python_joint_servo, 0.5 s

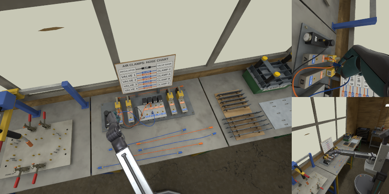R joints -21 95 245 -21 -45 -29, 889 252 186, 46 -47 -75, 72 70 1, 0, tips 19 40 122, 16 62 122, 7 33 71, -8 29 64, -17 31 57. Torso joints 633. Base. Camera 493 103 1165, 47 -7 -88, -19 -98 -2
arm.servo_j([-0.367, 1.657, 0.245, -0.359, -0.780, -0.511])
arm.gripper.move(0.000)
arm.move_thumb(0.019, 0.040, 0.122)
arm.move_index(0.016, 0.062, 0.122)
arm.move_middle(0.007, 0.033, 0.071)
arm.move_ring(-0.008, 0.029, 0.064)
arm.move_little(-0.017, 0.031, 0.057)
torso.move(0.633)
base.move(0.000, 0.000, 0.000)

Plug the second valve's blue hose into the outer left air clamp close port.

arm.servo_j([-0.382, 1.559, 0.261, -0.501, -0.666, -0.435])
arm.move_thumb(0.019, 0.049, 0.119)
arm.move_index(0.017, 0.053, 0.120)
arm.move_middle(0.007, 0.033, 0.070)
arm.move_ring(-0.009, 0.029, 0.062)
arm.move_little(-0.016, 0.031, 0.058)
